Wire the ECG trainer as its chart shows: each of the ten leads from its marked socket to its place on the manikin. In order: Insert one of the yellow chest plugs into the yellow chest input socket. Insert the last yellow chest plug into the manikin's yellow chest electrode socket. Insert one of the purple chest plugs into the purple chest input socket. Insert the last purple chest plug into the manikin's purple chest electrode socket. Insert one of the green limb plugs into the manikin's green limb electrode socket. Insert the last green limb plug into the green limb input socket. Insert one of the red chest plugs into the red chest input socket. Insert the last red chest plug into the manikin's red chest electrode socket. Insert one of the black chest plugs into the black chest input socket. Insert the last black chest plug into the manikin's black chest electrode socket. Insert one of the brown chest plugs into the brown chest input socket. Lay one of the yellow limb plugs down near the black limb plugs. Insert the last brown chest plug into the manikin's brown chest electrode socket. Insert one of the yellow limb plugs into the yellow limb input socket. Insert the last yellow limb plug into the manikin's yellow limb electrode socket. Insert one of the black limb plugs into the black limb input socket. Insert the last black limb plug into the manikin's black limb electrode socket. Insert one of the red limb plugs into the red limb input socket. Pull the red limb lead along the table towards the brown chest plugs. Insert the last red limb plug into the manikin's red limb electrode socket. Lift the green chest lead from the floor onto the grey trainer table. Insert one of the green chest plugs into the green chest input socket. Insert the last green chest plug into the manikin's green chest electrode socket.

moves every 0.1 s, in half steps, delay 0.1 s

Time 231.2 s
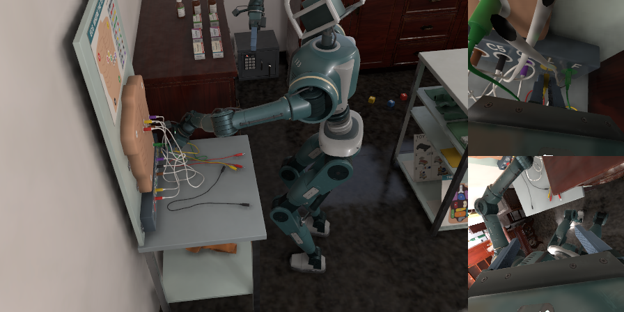C543 R503711644490580441502559580110e567667723 L404803592432573493490500600011e475725540

L489500499
L488500496
L486500497
L484500496
L486500497
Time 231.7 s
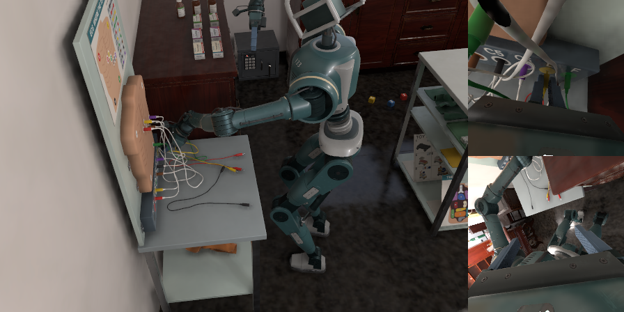C543 R503711644490580441502559580110e567667723 L402803592433574493490500600011e475726541

L482500496500500500500
L479500496
L476500495
L478500496
L479500496
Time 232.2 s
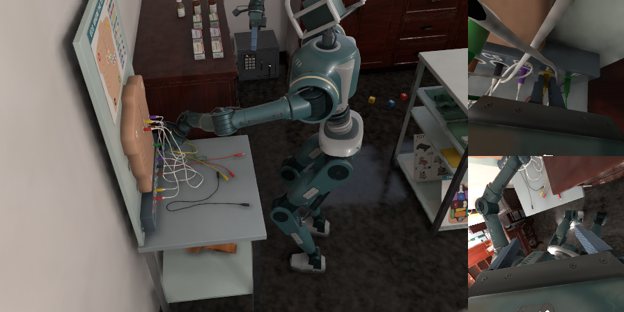C543 R504711644490580441502559580110e567667723 L401804592434575494490500600011e475726542

hold
L484500496
L498502499499500502500
hold
hold
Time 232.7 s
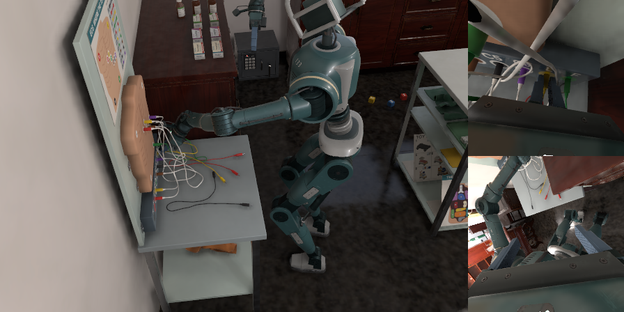C543 R503711644490580441502559580110e567667723 L401804592434575493490501600011e475726541

L496502500
hold
hold
hold
hold
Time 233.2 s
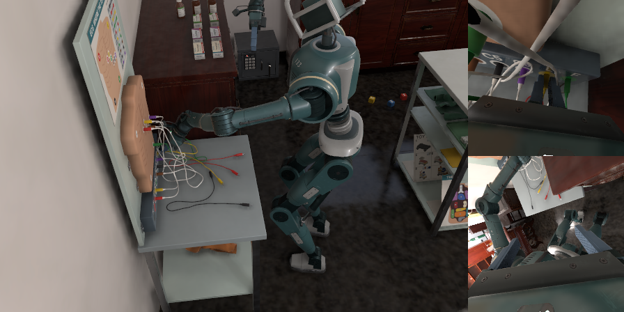C543 R503711644490580441502559580110e567667723 L401804592434575493490501600011e475726542

hold
hold
hold
hold
hold
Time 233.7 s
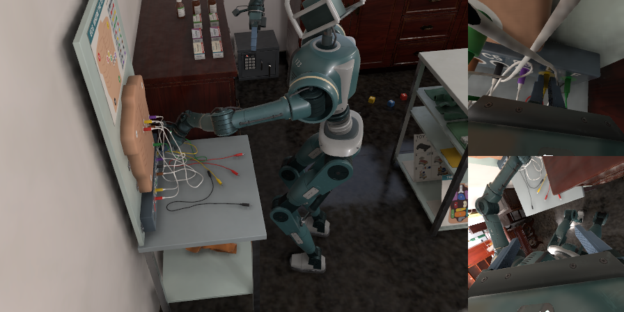C543 R503711644490580441502559580110e567667723 L401804592434575493490501600011e475726542

hold
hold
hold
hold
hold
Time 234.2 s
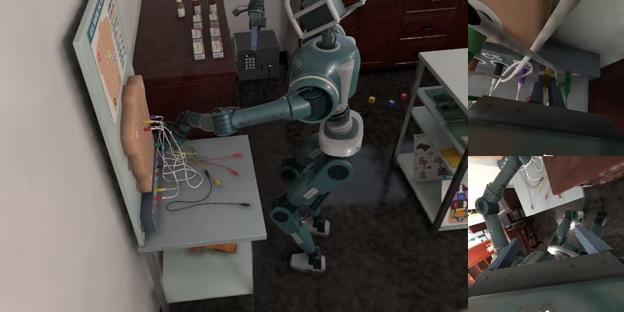C543 R503711644490580441502559580110e567667723 L401804592434575493490501600011e475726542

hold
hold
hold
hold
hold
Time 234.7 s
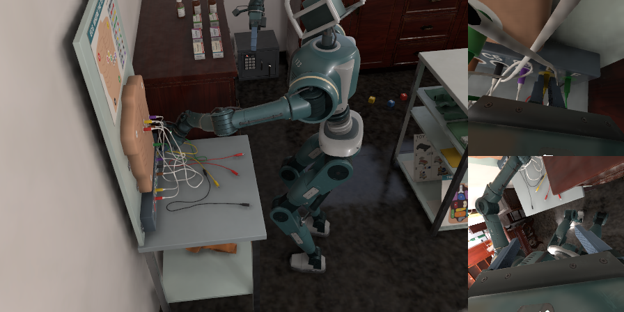C543 R503711644490580441502559580110e567667723 L401804592434575493490501600011e475726542

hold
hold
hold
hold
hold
